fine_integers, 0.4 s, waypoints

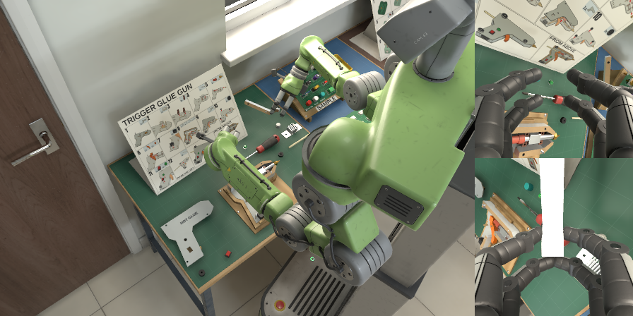R 480 -269 863, 9 58 -81, 31 -79 -53, 17, tips 19 -17 145, 18 16 145, -18 5 141, -18 -5 141. L 526 -21 903, 43 -58 -69, -2 -77 63, 28, tips 18 22 147, 18 -22 146, -18 -21 146, -18 21 146. Base. Camera -36 635 2009, 36 -46 -81, -79 -61 0
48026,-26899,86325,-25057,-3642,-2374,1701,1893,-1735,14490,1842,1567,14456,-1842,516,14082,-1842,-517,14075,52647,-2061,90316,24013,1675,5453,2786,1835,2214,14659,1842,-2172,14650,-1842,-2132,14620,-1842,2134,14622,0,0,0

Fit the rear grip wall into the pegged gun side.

48100,-13974,85166,-21871,-4541,-3442,291,1883,381,13535,1842,-1395,12984,-1842,-1265,13090,-1842,1175,13040,52704,-2034,90280,24016,1682,5453,2759,1835,2152,14683,1842,-2224,14628,-1842,-2167,14629,-1842,2169,14632,7,6,1
